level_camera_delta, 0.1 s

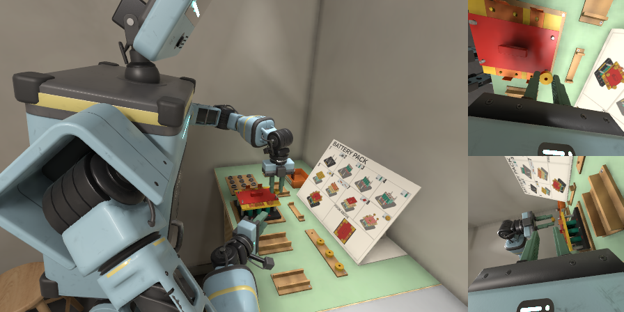R 92 501 643, 54 0 84, 0 100 0, 28. L 165 512 847, 0 100 0, 99 0 16, 25. Base. Camera 633, 0 40 92, 100 0 0

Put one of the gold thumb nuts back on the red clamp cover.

R500500500 L501513500500500500490 B500500500
